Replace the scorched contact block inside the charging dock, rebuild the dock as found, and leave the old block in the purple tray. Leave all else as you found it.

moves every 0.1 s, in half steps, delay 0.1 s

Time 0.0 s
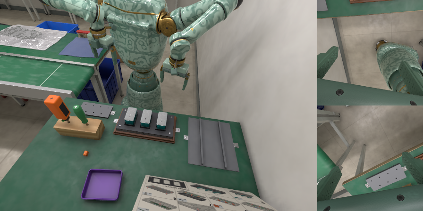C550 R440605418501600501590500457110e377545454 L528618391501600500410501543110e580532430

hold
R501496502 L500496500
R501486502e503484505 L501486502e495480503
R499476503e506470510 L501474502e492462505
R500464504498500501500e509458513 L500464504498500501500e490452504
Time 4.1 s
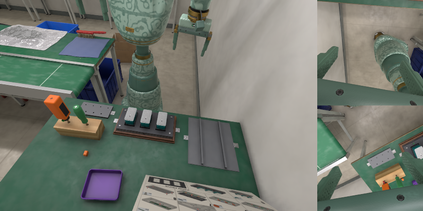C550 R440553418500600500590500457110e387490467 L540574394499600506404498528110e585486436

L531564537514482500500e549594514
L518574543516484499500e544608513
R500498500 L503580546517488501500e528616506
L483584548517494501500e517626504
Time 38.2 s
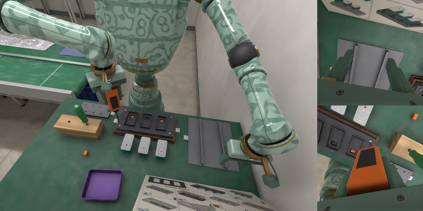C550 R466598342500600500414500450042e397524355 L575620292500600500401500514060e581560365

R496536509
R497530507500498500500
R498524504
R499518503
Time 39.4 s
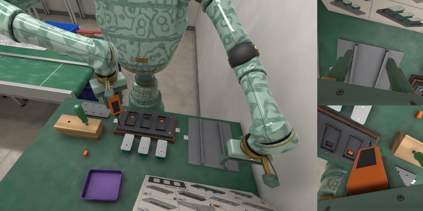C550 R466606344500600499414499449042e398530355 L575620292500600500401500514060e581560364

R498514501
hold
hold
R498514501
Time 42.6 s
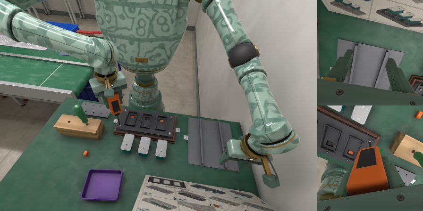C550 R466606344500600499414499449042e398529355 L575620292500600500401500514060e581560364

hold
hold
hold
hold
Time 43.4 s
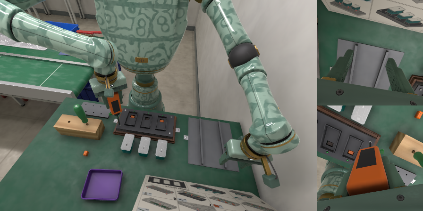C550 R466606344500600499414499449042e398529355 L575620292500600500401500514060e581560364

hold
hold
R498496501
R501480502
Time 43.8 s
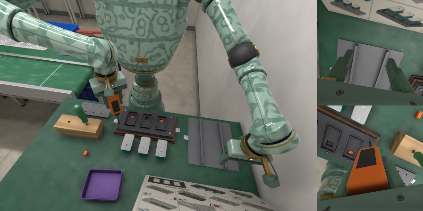C550 R466606344500600499414499449042e398529355 L575620292500600500401500514060e581560364

R518470498
R540470496
R567480493
R583490489
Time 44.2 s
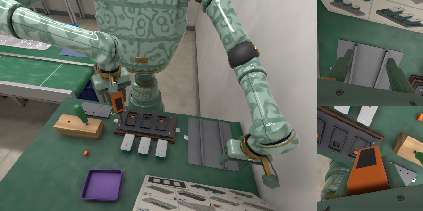C550 R471601343500600500414500449042e401527353 L575620292500600500401500514060e581560364

R593494486
R596496486
R597496488
R595496489
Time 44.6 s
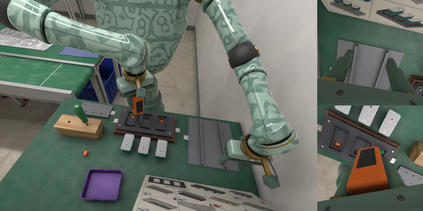C550 R491600340499600500414500449042e420528349 L575620292500600500401500514060e581560364

R595496489
R596496486
R591496487
R583498489
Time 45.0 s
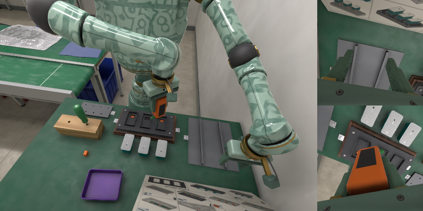C550 R512600337499600501414500449042e441529350 L575620292500600500401500514060e581560364

R563498491
R543496494497500499500
R519496497
hold
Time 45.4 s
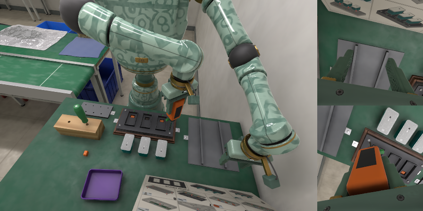C550 R525600335499600500414500449042e456530354 L575620292500600500401500514060e581560364

hold
hold
R500498500
hold
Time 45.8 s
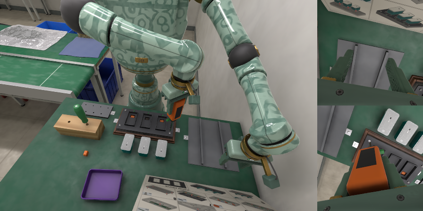C550 R525600335500600500414500449042e457530354 L575620292500600500401500514060e581560364

hold
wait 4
R500512504
R500526507
R502526506
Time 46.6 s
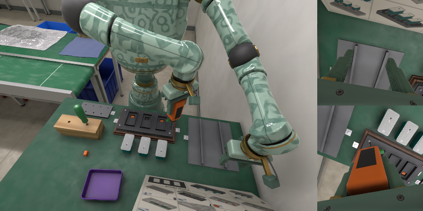C550 R525601335500600500414500449042e457531354 L575620292500600500401500514060e581560364

R499520503
R499518503
R498516501
hold
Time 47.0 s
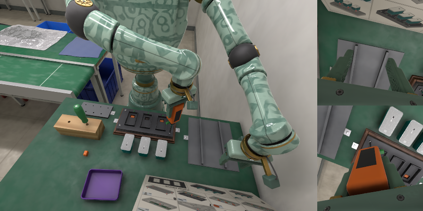C550 R525607336500600499414500449042e457535355 L575620292500600500401500514060e581560364

R498508501
hold
hold
hold
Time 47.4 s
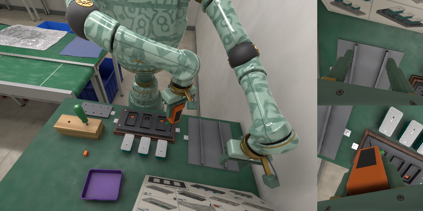C550 R525607336500600499414499449042e458535355 L575620292500600500401500514060e581560364

hold
hold
hold
hold
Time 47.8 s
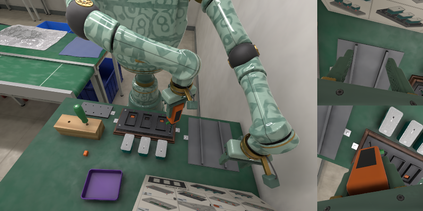C550 R525607336500600499414499449042e458534355 L575620292500600500401500514060e581560364

hold
hold
hold
hold
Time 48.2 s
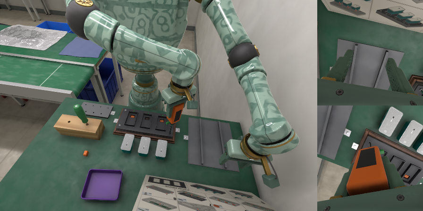C550 R525606336500600499414499449042e458534355 L575620292500600500401500514060e581560364

hold
hold
hold
hold
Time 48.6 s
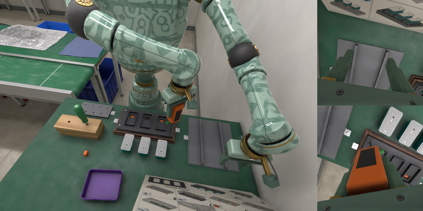C550 R525606336500600499414499449042e458534355 L575620292500600500401500514060e581560364

hold
hold
hold
hold
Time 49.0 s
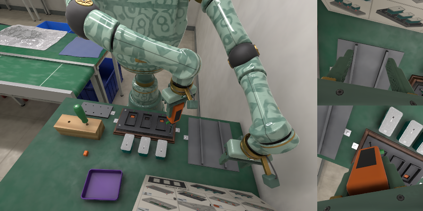C550 R525606336500600499414499449042e458534355 L575620292500600500401500514060e581560364

hold
R498514501
hold
R498514501
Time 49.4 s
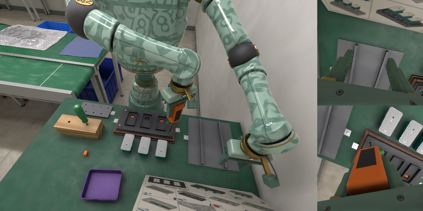C550 R525606336500600499414499449042e458534355 L575620292500600500401500514060e581560364

R498514501
R498512501
hold
hold
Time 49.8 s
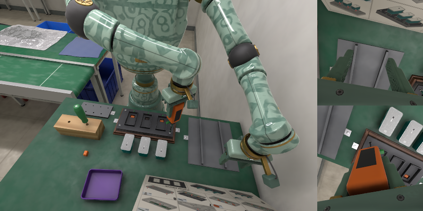C550 R525606336500600499414499449042e458534355 L575620292500600500401500514060e581560364

hold
hold
L500500500
hold
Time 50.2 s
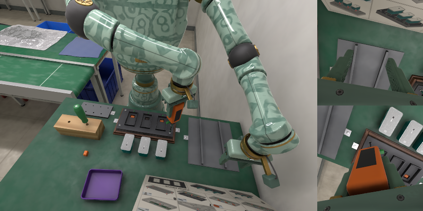C550 R525606336500600499414499449042e458534355 L575620292500600500401500514060e581560364

hold
hold
hold
hold
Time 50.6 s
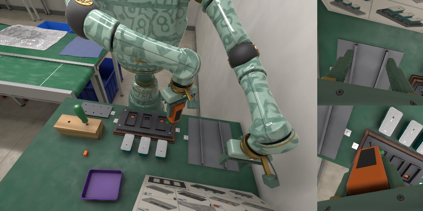C550 R525606336500600499414499449042e458534355 L575620292500600500401500514060e581560365

hold
hold
hold
hold
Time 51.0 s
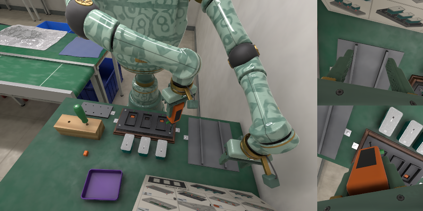C550 R525606336500600499414499449042e458534355 L575620292500600500401500514060e581560365

hold
hold
hold
hold
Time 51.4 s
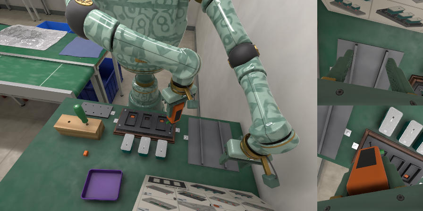C550 R525606336500600499414499449042e458534355 L575620292500600500401500514060e581560365

hold
R498494501
R500476507
R504468528
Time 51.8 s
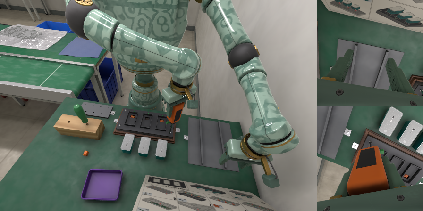C550 R525606336500600499414499449042e457534355 L575620292500600500401500514060e581560365

R508470557
R509482582
R511492592
R510496579502500499500
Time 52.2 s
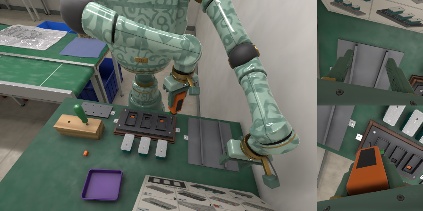C550 R526600347500600499414499449042e456530354 L575620292500600500401500514060e581560364

R507496555
R502498529
hold
R501498502
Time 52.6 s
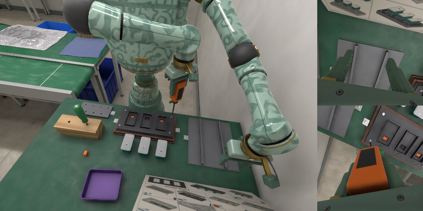C550 R528600359500600500414500449042e457530354 L575620292500600500401500514060e581560364

hold
hold
hold
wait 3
R498514501
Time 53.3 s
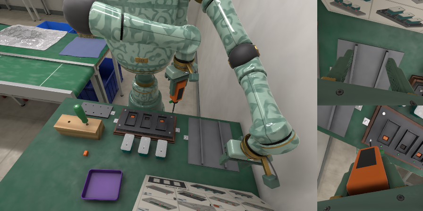C550 R528600359500600500414500449042e458531355 L575620292500600500401500514060e581560365

R496528500
R496528500
R498520501
R499516503
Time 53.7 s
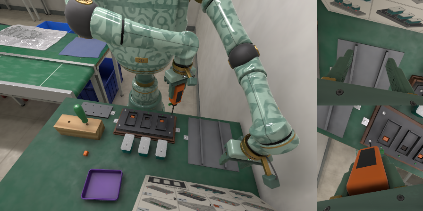C550 R528605359500600500414500449042e458533355 L575620292500600500401500514060e581560365

R501514502
R498512501500500500500
R498512501
hold
